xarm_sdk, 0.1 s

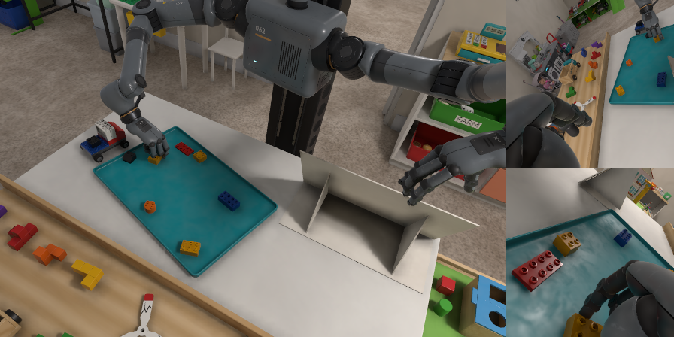R 496 -189 787, 0 3 -100, -8 100 3, 17, tips 17 23 124, 26 69 125, 6 44 75, -13 40 67. L 462 560 1162, 0 0 -100, -62 78 0, 96, tips 17 13 122, 29 -106 123, 6 -107 125, -18 -107 121. Base. Camera 1008 502 1607, -59 -36 -72, -59 80 8
right.set_servo_cartesian([496.3, -189.2, 787.2, 178.2, 0.0, -175.3])
right.set_gripper_position(148)
right.move_thumb(16.7, 23.3, 123.6)
right.move_index(25.5, 69.2, 125.1)
right.move_middle(5.6, 43.8, 74.9)
right.move_ring(-13.1, 40.2, 66.6)
left.set_servo_cartesian([461.6, 559.7, 1161.6, 179.9, -0.3, -141.4])
left.set_gripper_position(850)
left.move_thumb(16.9, 12.7, 122.0)
left.move_index(29.1, -106.0, 123.5)
left.move_middle(5.6, -106.9, 124.6)
left.move_ring(-18.0, -107.0, 121.0)
base.move(0.0, 0.0, 0.0)

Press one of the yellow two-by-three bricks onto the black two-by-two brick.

right.set_servo_cartesian([496.4, -189.3, 787.3, 178.3, 0.0, -175.3])
right.set_gripper_position(135)
right.move_thumb(16.7, 22.3, 123.6)
right.move_index(25.5, 68.2, 125.1)
right.move_middle(5.6, 43.8, 75.7)
right.move_ring(-13.1, 40.2, 67.3)
left.set_servo_cartesian([461.6, 559.9, 1161.4, 179.9, -0.3, -141.4])
